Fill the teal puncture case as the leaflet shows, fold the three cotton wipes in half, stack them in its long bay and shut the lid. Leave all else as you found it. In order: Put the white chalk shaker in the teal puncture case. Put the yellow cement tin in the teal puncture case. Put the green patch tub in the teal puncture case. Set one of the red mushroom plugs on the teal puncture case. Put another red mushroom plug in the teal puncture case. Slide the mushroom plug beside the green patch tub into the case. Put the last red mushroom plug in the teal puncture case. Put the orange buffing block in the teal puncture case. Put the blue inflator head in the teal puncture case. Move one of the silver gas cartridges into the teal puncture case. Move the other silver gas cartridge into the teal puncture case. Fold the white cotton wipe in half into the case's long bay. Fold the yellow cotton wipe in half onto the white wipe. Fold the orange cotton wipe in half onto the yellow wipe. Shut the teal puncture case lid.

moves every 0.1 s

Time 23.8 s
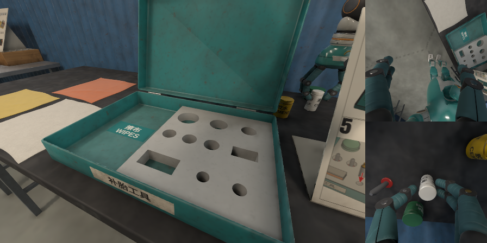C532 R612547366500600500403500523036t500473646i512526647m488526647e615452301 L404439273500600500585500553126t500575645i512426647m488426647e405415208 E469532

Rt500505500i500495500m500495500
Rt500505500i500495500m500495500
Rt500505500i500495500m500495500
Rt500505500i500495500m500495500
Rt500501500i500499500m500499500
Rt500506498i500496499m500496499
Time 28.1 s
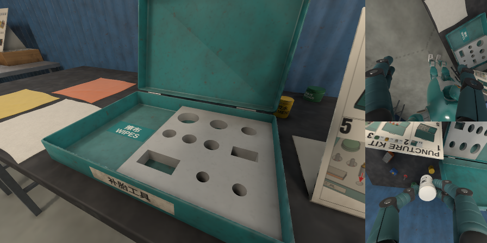C532 R582467322505597525402500520023t500480645i512520646m488520646e635444269 L404439273500600500585500553126t500575645i512426647m488426647e405415208 E469532

R473495490499499500500
R466497490498498500500
R464499494498498501500
R463501497498499501500
R462503499497499501500
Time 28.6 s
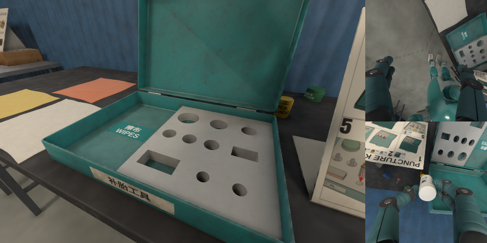C532 R563467318504597522402500517023t500480645i512520646m488520646e628439281 L404439273500600500585500553126t500575645i512426647m488426647e405415208 E469532

R462504500497498501500
R463505501498498500500
R466508501498498501500e478490520
R471512501497499501500
R478517502497499501500
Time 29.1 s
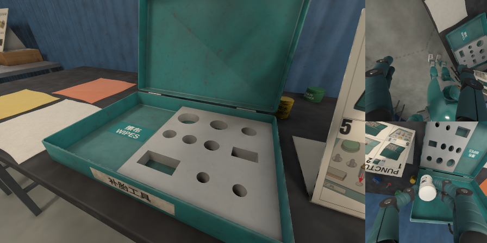C532 R545472318503598517401500515023t500480645i512520646m488520646e616434293 L404439273500600500585500553126t500575645i512426647m488426647e405415207 E469532

R483524504496499501500
R489527505495500501500
R494531505495500501500
R498536505494500501500
R500538505494500501500
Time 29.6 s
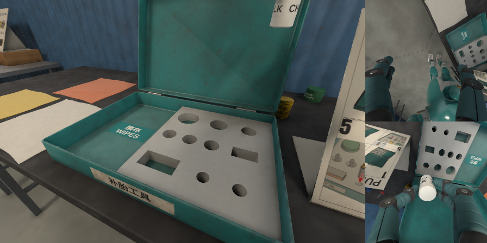C532 R541489320501600507401500515023t500480645i512520646m488520646e612436298 L404439273500600500585500553126t500575645i512426647m488426647e405415208 E469532

R500537506495500501500
R500538506495499501500
R501538505496499501500
R501538503498500501500
R502538502
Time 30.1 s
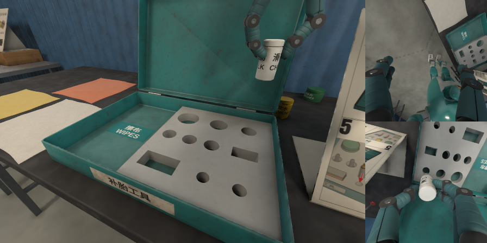C532 R541510323500600500401500514023t500480645i512520646m488520646e612442300 L404439273500600500585500553126t500575645i512426647m488426647e405415207 E469532

R502536501e499504503
R502529501e497503503
R501518501
R501509500
hold
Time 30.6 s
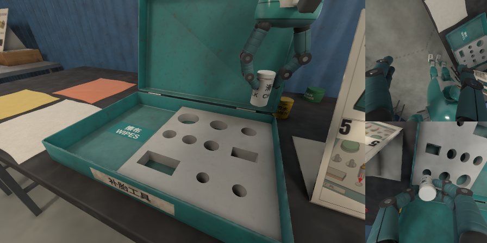C532 R542522323500600500401500514023t500480645i512520646m488520646e612444301 L403439273500600500585500553126t500575645i512426647m488426647e405415207 E469532

hold
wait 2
R500504500
R500510501
R499515501
R499518501
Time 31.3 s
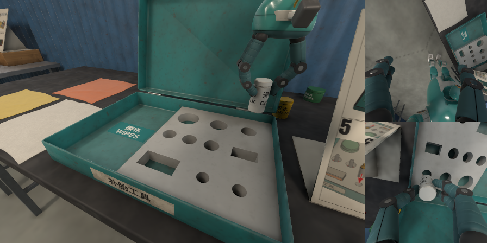C532 R542526323500600500401500514023t500480645i512520646m488520646e611445302 L404439273500600500585500553126t500575645i512426647m488426647e405415207 E469532

R499520501
R500520501
R500520501
R500519500499501500500
R499514500
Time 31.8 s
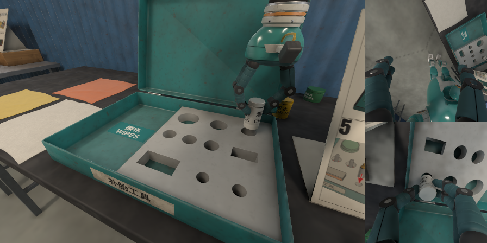C532 R542537323500600500401500515023t500480645i512520646m488520646e609449305 L404439273500600500585500553126t500575645i512426647m488426647e405415207 E469532

R499510500m500487495
R500505501
hold
hold
hold
R500501500
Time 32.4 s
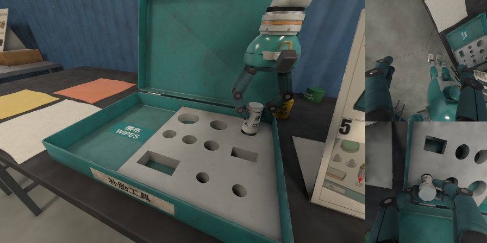C532 R542539324500600500401500515023t500480645i512520646m488520646e608450306 L404439273500600500585500553126t500575645i512426647m488426647e405415207 E469532

R500502500
R500504500
R500505500
R500505500
R500504500
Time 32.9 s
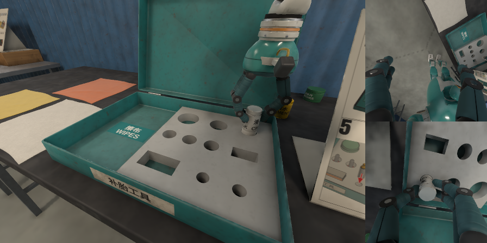C532 R542541324500600500401500515023t500480645i512520646m488520646e607451307 L404439273500600500585500553126t500575645i512426647m488426647e405415207 E469532

R500504500
R499504500
R499504500
R500504500
R500504499
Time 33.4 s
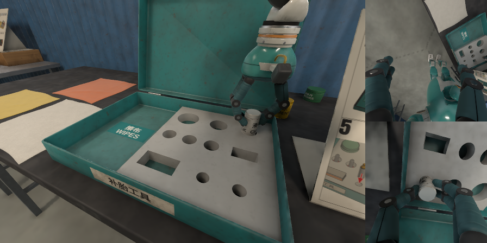C532 R542544324500600500401500515023t500480645i512520646m488520646e607452307 L404439273500600500585500553126t500575645i512426647m488426647e405415207 E469532

R500505499
R500505500
R500504501
R500504500
R500504500
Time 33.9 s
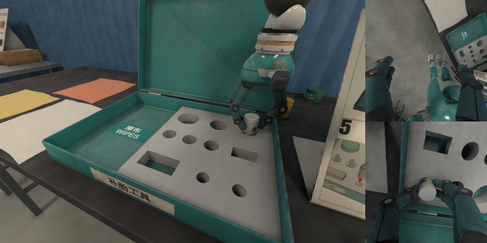C532 R542546323500600500401500515023t500480645i512520646m488520646e606453308 L404439273500600500585500553126t500575645i512426647m488426647e405415207 E469532

R500504500
R500505500
hold
R500499500
hold
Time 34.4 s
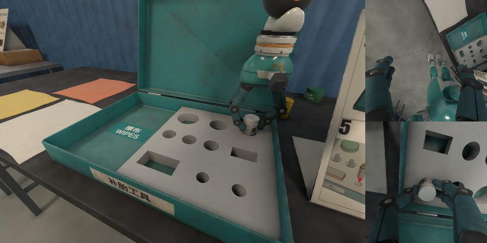C532 R542547324500600500401500515023t500480645i512520646m488520646e606453308 L403439274500600500585500553126t500575645i512426647m488426647e405415208 E469532

R500500500
hold
hold
hold
Rt500507498i500494498m500494498
Rt500499500i500499500m500499500
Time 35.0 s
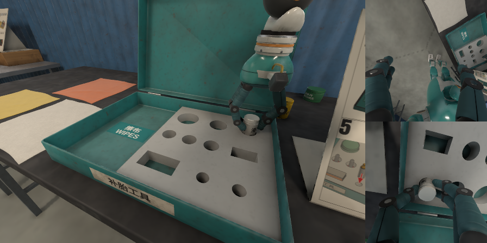C532 R542547323500600500401500515024t500479645i512520646m488520646e606453308 L404439273500600500585500553126t500575645i512426647m488426647e405415207 E469532

Rt500499500i500502500m500501500
Rt500498500i500503500m500503500
Rt500497500i500504500m500504500
Rt500492500i500507500m500508500
Rt500493500
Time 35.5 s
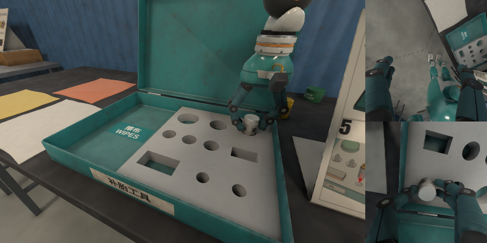C532 R542547323500600500401500515036t500473646i512525646m488526646e606453308 L404439273500600500585500553126t500575645i512426647m488426647e405415207 E469532

Rm500504500
hold
hold
Ri500501500
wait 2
R500491500
R500481499
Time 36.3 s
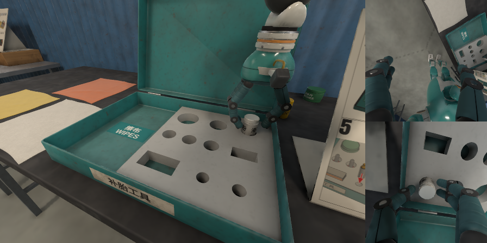C532 R542544323500600500401500515042t500470646i512529646m488529646e607453308 L404439273500600500585500553126t500575645i512426647m488426647e405415207 E469532

R500471499
R500465498
R499462498500499500500
R499463498t500496500i500504500m500505500
R500463499500500500500t500491500i500509500m500509500
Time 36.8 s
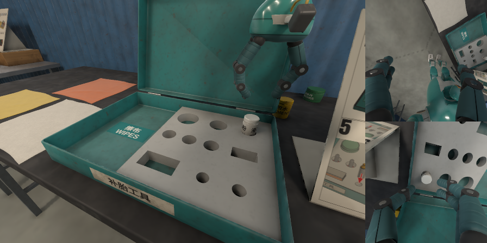C532 R541525323500600500401500514046t500468646i512531646m488530646e610447303 L404439273500600500585500553126t500575645i512426647m488426647e405415207 E469532

R500462498
R500462498501499500500
R501461498502498499500
R502462497503498499500
R502462497503498499500
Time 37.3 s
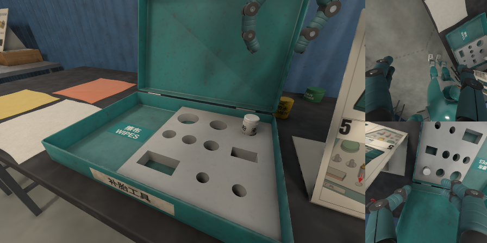C532 R542503322500600504401500512059t500461646i512538646m488537646e613441299 L404439273500600500585500553126t500575645i512426647m488426647e405415207 E469532

R502463496503497500500
R503464497503497500500
R506466498503497499500
R510468498503497499500
R514474499503496500500
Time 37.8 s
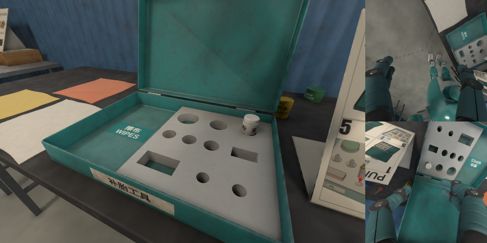C532 R545484320500600510400499506060t500461646i512538646m488537646e616438295 L404439273500600500585500553126t500575645i512426647m488426647e405415207 E469532

R519479501502493500500
R525483502501491499500
R530487503501489499500
R533492505501488500500
R536495505501489500500
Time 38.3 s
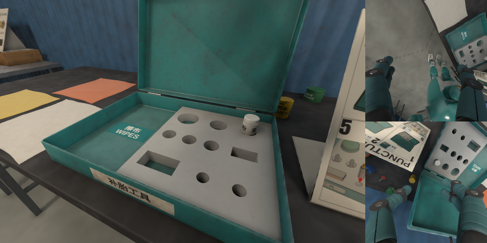C532 R561477322498599512401499486060t500461646i512538646m488537646e625438284 L403439273500600500585500553126t500575645i512426647m488426647e405415207 E469532

R538496505501489500500e520508473
R537496506501488500500
R534498508501488500500
R530501508501489499500
R518500506501493499500
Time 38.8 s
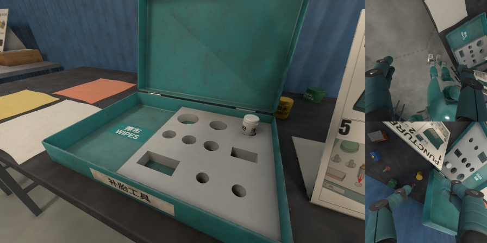C532 R579476326495599513406499466060t500461646i512538646m488537646e634443271 L404439273500600500585500553126t500575645i512426647m488426647e405415207 E469532

hold
R500500500
hold
R502500501500499500500
R510502506501494500500
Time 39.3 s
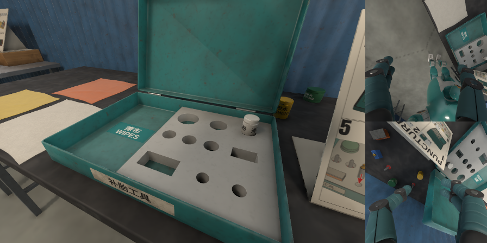C532 R580476326495599513407500464060t500461646i512538646m488537646e634443271 L404439273500600500585500553126t500575645i512426647m488426647e405415207 E469532

R519506512501489500500
R521509517501486500500
R518511519501485500500
R514513520501485501500
R513514522501485501500
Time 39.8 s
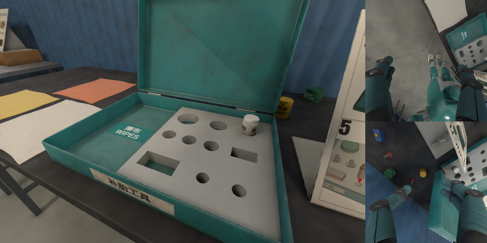C532 R589482336490599512420499440060t500461646i512538646m488537646e635443268 L404439273500600500585500553126t500575645i512426647m488426647e405415207 E469532

R512515522501485500500
R511515522501484500500
R510516521501484500500
R508517519502485500500
R505520517502485500500
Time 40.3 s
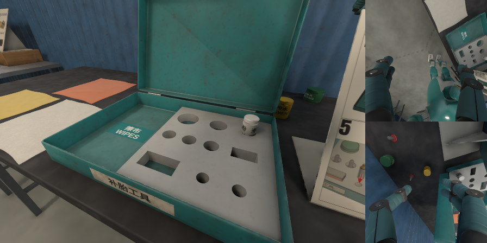C532 R595491347486598510440500420060t500461646i512538646m488537646e633443273 L404439273500600500585500553126t500575645i512426647m488426647e405415207 E469532

R503522514501485500500
R500524511500485500500
R497525509501485501500
R494527507501485501500
R493529505501485500500
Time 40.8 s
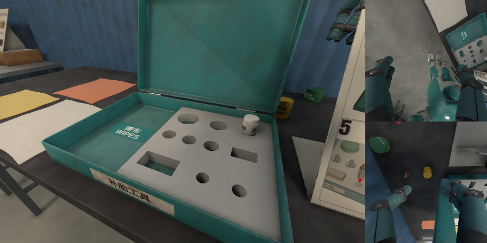C532 R593505352482598506466500406060t500461646i512538646m488537646e631443278 L404439273500600500585500553126t500575645i512426647m488426647e405415207 E469532

R492530504500485500500
R491530504500485500500
R489531504501489501500
R488533504501493501500
R487533504
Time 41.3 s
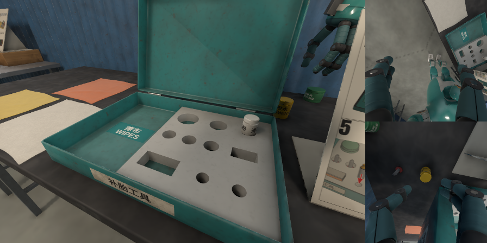C532 R588523354481598503486500401060t500461646i512538646m488537646e627444285 L404439273500600500585500553126t500575645i512426647m488426647e405415207 E469532

R486533504
R489526502
R493517501
R497508501
hold
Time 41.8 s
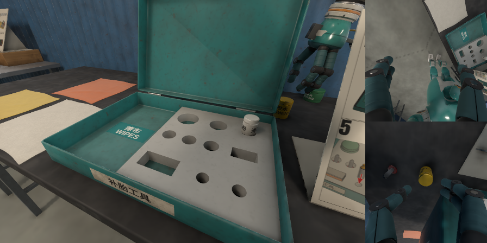C532 R584533355481598503486500401060t500461646i512538646m488537646e623446291 L404439273500600500585500553126t500575645i512426647m488426647e405415207 E469532

hold
hold
R499504501t500502500i500499500m500499500
R498508501t500507499i500495500m500495500
R497513501t500503500i500498500m500498500
R497516501499500499500t500508499i500493500m500494500
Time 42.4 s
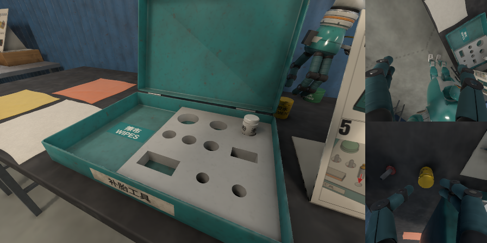C532 R583537356481598503486500401053t500465645i512535646m488535646e622446292 L404439273500600500585500553126t500575645i512426647m488426647e405415207 E469532

R497518501t500499500i500500501m500501500e491502509
R496518501i500501500m500501500
R496517502i500502500
R497517502
R498513501
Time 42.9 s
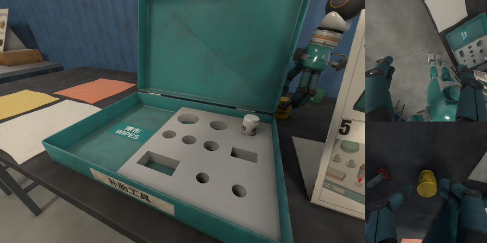C532 R581546357481598502486500401053t500465645i512535647m488535646e618448297 L404439273500600500585500553126t500575645i512426647m488426647e405415207 E469532

R498509500
R499504500
hold
hold
Rt500505500i500495500m500495500
hold
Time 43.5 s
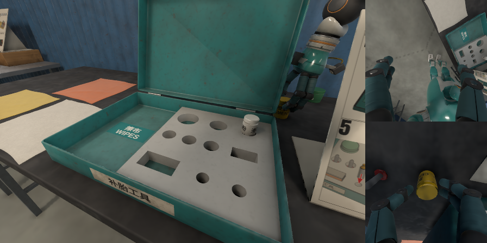C532 R581548357481598502486500401050t500466645i512533647m488533646e617449298 L404439273500600500585500553126t500575645i512426647m488426647e405415207 E469532

Ri500495500
Rt500504500i500495500m500495500
Rt500504500i500495500m500496500
Rt500504500i500495500m500496500
Rt500504500i500495500m500496500
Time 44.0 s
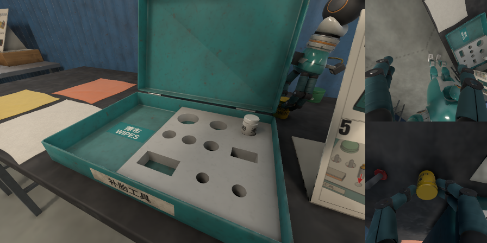C532 R581548357481598502486500401038t500472645i512527647m488527646e617449298 L404439273500600500585500553126t500575645i512426647m488426647e405415207 E469532

Rt500504500i500499500m500496500
Rt500502500i500497499m500499500
Rt500508498i500493498m500495499
Rt500513496i500488497m500490498
Rt500515495i500488497m500489497
Rt500515495i500487497m500488497
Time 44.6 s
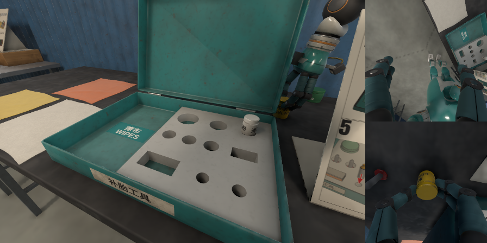C532 R581548357481598502486500401034t500474645i512525647m488526646e617449298 L404439273500600500585500553126t500575645i512426647m488426647e405415207 E469532

hold
hold
hold
R502492500
R504482500
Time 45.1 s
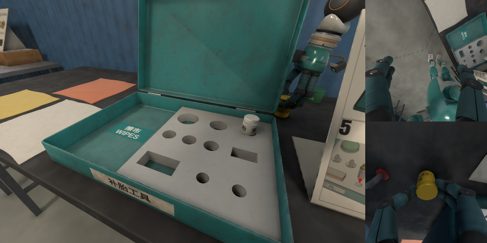C532 R581546357481598502486500401034t500474645i512525647m488526646e618449298 L404439273500600500585500553126t500575645i512426647m488426647e405415207 E469532

R505471499
R507464498
R508461499
R508463499
R508463498
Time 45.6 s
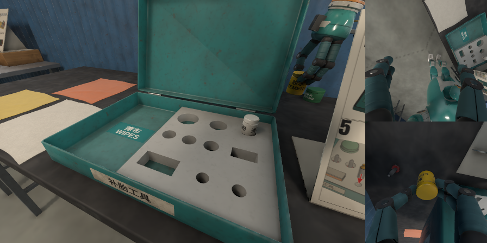C532 R585526356481598503486500401034t500474645i512525647m488526646e623445290 L403439273500600500585500553126t500575645i512426647m488426647e405415207 E469532

R509463497500501500500
R510463497500505500500
R511463497500509499500
R512464496499511499500
R512464496499511500500
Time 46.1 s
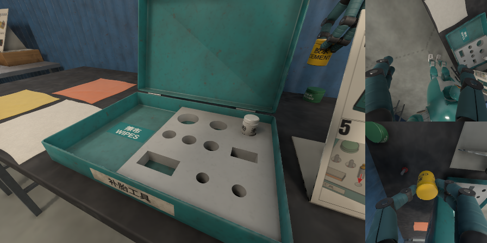C532 R591506354483598505472500404034t500474645i512525647m488526646e628443283 L404439273500600500585500553126t500575645i512426647m488426647e405415207 E469532

R511464495500512500500
R510466493500512499500e507504490
R507468490500511499500e506504491
R502470488500511500500
R499472484500513500500
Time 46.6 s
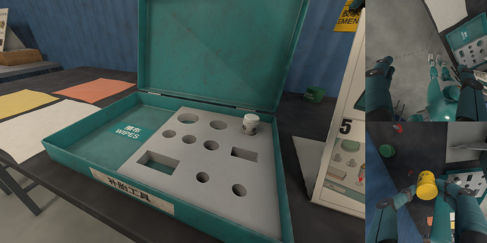C532 R594488349485598509452500412034t500474645i512525647m488526646e632443277 L404439273500600500585500553126t500575645i512426647m488426647e405415208 E469532

R494473481500513501500
R491477477500513501500
R487479474501514502500
R484481472501514502500
R482482472501514502500
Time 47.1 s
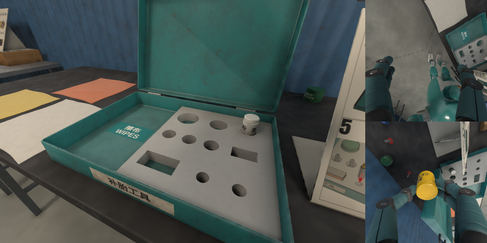C532 R588476336486598515431501428034t500474645i512525647m488526646e635444269 L404439273500600500585500553126t500575645i512426647m488426647e405415208 E469532

R479485475500514501500
R477488479500513501500
R473492484500510501500
R473495487500507501500
R483498493499504501500
